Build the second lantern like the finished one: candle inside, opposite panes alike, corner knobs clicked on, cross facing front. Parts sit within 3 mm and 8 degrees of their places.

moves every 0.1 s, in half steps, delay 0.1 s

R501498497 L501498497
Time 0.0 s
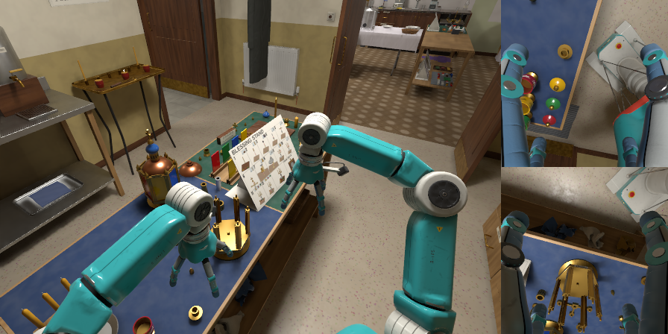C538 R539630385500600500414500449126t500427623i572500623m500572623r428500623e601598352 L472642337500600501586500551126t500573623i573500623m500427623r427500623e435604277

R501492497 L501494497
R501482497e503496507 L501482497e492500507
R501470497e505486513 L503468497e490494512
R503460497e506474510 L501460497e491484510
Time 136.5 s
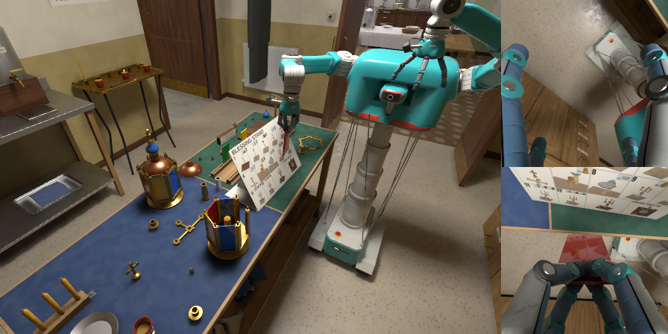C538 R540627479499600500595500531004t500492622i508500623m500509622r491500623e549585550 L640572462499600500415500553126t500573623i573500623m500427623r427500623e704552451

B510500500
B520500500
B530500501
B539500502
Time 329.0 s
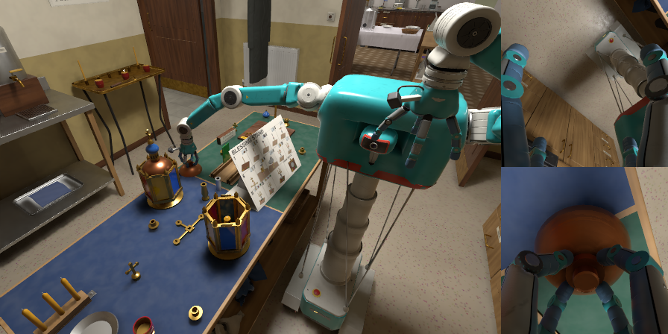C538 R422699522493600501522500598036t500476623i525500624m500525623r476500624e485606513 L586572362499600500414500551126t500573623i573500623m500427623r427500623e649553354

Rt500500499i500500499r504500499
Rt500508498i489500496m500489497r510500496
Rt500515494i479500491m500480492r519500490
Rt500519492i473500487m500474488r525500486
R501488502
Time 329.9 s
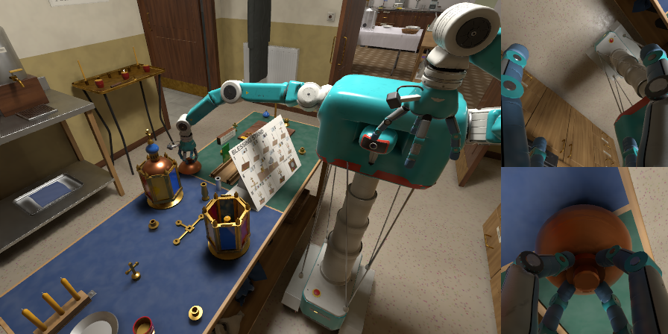C538 R422692523493600502522500598032t500478623i524500623m500523623r478500623e485597515 L586572362499600500414500551126t500573623i573500623m500427623r427500623e649553354

R502402499
R504394494
R508394486
R513398473
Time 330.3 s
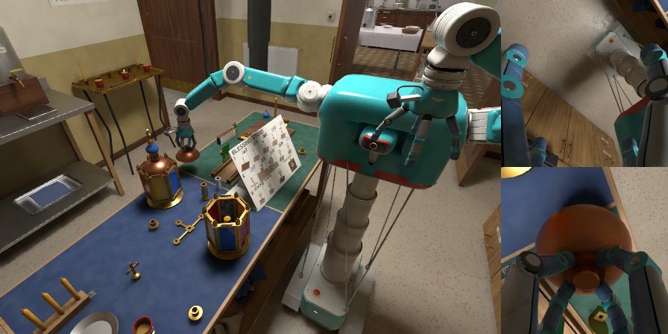C538 R422670521493600501522500598032t500478623i524500623m500523623r478500623e490581521 L586572362499600500414500551126t500573623i573500623m500427623r427500623e649553354

R519404461
R526414445
R530428433
R535444418
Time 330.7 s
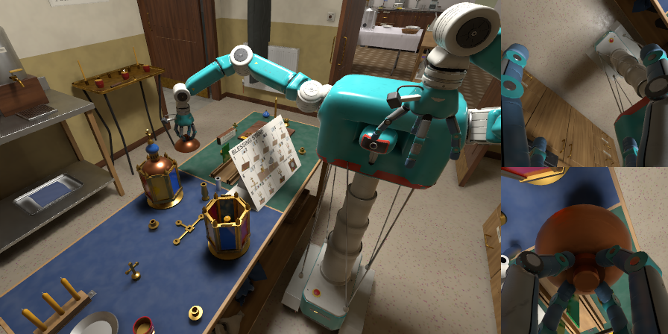C538 R428652509493600501522500598032t500478623i524500623m500523623r478500623e496571527 L586572362499600500414500551126t500573623i573500623m500427623r427500623e649553354

R536460411
R541474405500500500500
R541482407
R545486406
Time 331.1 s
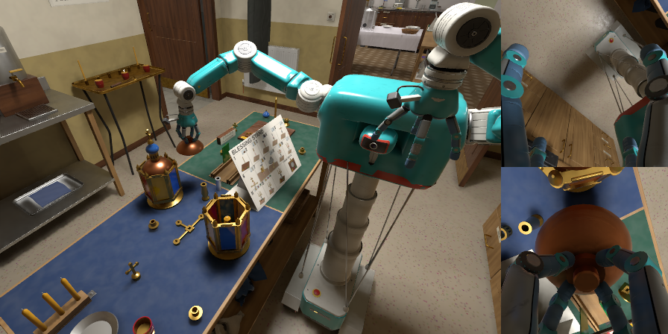C538 R436646489493600502522500598032t500478623i524500623m500523623r478500623e497570528 L586572362499600500414500551126t500573623i573500623m500427623r427500623e649553354

R548486407
R551488410
R555488410
R559486413t500518491m500475487r523500488
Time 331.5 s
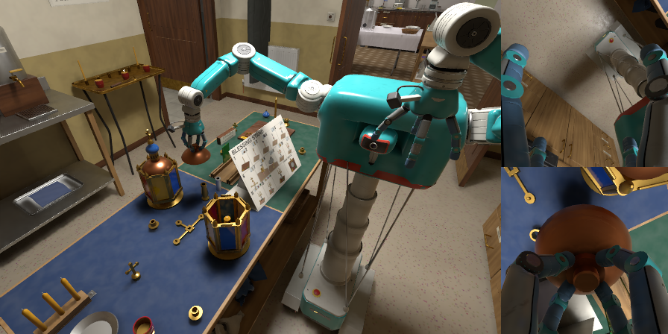C538 R448644469493600502522500598032t500478623i524500623m500523623r478500623e494571524 L586572362499600500414500551126t500573623i573500623m500427623r427500623e649553354

R563486418
R568486420
R571486423
R575486428e482504464
